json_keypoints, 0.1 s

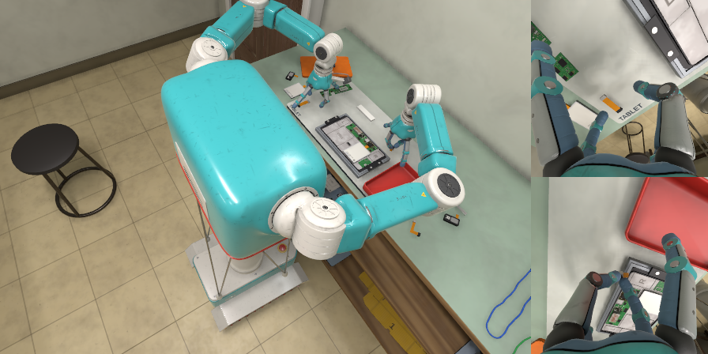R 527 -90 68, 0 -2 -100, -93 36 0, 2, tips 0 -7 123, 75 0 122, 0 9 124, -84 0 118. L 415 211 64, -1 1 -100, 5 -100 -1, 55, tips 0 34 123, 96 0 109, 0 -34 123, -97 0 108. Base. Camera -171 -426 889, 27 44 -85, 88 -48 3
{"right": {"points": [527.4, -87.6, 187.8, 537.0, -93.6, 67.9, 516.5, -85.6, 67.8], "thumb": [0.0, -6.9, 123.0], "index": [75.2, 0.0, 121.9], "middle": [0.0, 8.5, 124.4], "ring": [-84.3, 0.0, 118.0]}, "left": {"points": [415.7, 209.7, 184.3, 416.9, 174.0, 63.9, 413.0, 248.4, 64.9], "thumb": [0.0, 34.1, 123.2], "index": [95.8, 0.0, 108.6], "middle": [0.0, -33.8, 123.2], "ring": [-96.6, 0.0, 108.2]}, "base": [0.0, 0.0, 0.000]}

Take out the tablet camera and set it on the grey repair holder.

{"right": {"points": [542.6, -122.8, 187.2, 552.1, -127.0, 67.2, 532.5, -122.9, 67.2], "thumb": [0.0, 10.1, 111.5], "index": [75.6, 0.0, 121.9], "middle": [0.0, -17.5, 104.9], "ring": [-85.1, 0.0, 117.5]}, "left": {"points": [416.9, 157.2, 184.5, 418.3, 121.4, 64.1, 414.4, 195.7, 64.9], "thumb": [0.0, 34.4, 123.0], "index": [95.4, 0.0, 108.9], "middle": [0.0, -33.7, 123.2], "ring": [-96.6, 0.0, 108.4]}}
